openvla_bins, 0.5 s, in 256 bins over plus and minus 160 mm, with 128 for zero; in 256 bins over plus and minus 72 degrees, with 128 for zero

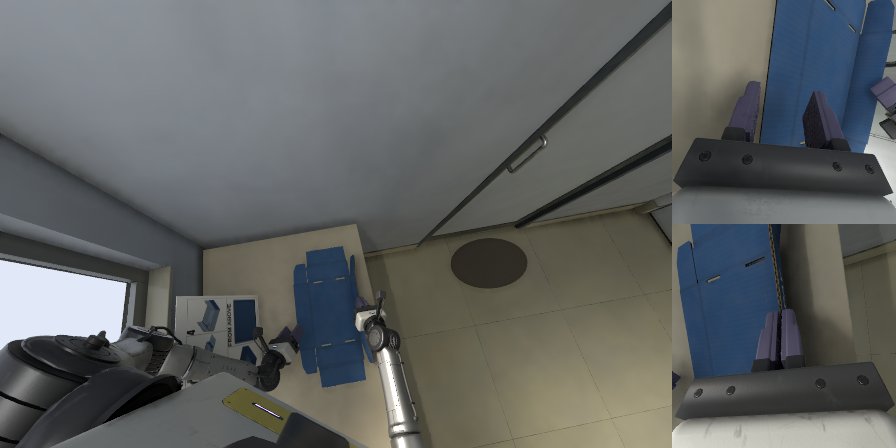R 87 281 894, -31 -35 89, 95 -4 32, 2. L -149 373 871, 35 -41 84, 81 -32 -49, 46. Base. Head 23 69. Camera 997, 0 -36 -93

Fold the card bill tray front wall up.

115 130 127 132 156 117 0 128 128 128 128 128 128 125 128 128 128 128 128
